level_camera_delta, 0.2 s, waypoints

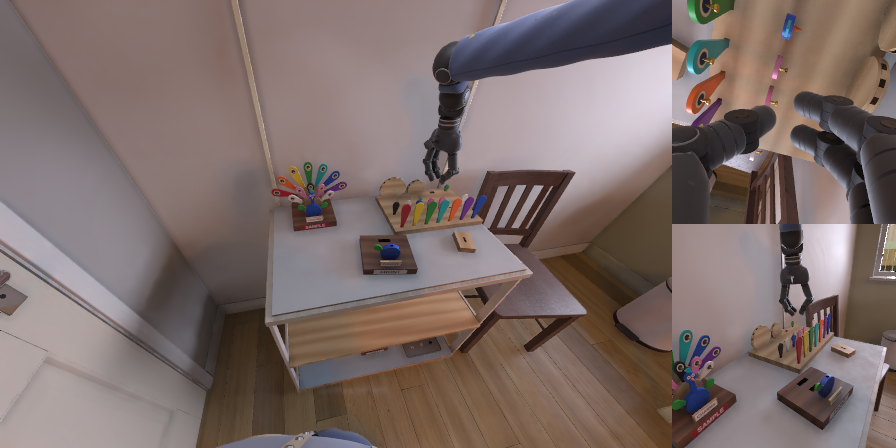R 372 407 726, 14 99 1, -39 4 92, 12, tips 0 -18 177, 15 17 178, -15 17 178. Base. Camera 1335, 0 66 75, 100 0 0

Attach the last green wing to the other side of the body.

R540510537508533507499t500500500i500500500m500500500 B500500500
